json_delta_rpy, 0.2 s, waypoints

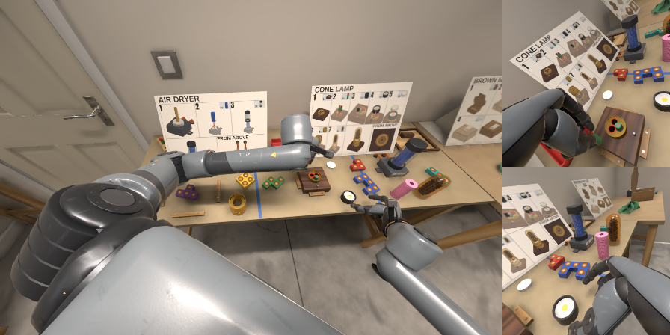R 534 -185 53, 42 57 -71, 74 -67 -10, 43, tips 17 6 123, 27 87 125, 6 44 75, -13 41 67. L 551 44 129, -2 -12 -99, -100 9 1, 4, tips 17 -36 123, 24 -56 125, 6 -57 124, -14 -43 56. Base. Head 28 52. Camera 117 36 587, 54 29 -79, 48 -88 0

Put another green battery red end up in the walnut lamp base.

{"right": {"position": {"x": 0.4, "y": 0.5, "z": 0.4}, "rotation": {"roll": 0.0, "pitch": 0.1, "yaw": 0.2}, "thumb": {"thumb_x": 0.2, "thumb_y": 0.1, "thumb_z": 0.0}, "index": {"index_x": -0.1, "index_y": 0.0, "index_z": -0.1}, "middle": {"middle_x": 0.0, "middle_y": 0.3, "middle_z": 0.0}, "ring": {"ring_x": 0.0, "ring_y": -0.1, "ring_z": 0.3}}, "left": {"position": {"x": 14.5, "y": -28.9, "z": -8.5}, "rotation": {"roll": 5.8, "pitch": -0.9, "yaw": 1.4}, "grip": 0.00, "thumb": {"thumb_x": 2.0, "thumb_y": -14.2, "thumb_z": -4.5}, "index": {"index_x": -1.0, "index_y": 7.2, "index_z": -2.4}, "middle": {"middle_x": 0.0, "middle_y": 7.0, "middle_z": -3.2}, "ring": {"ring_x": 0.2, "ring_y": 0.4, "ring_z": 0.4}}, "base": {"forward": -0.3, "left": 0.0, "turn_left": 0.0}}
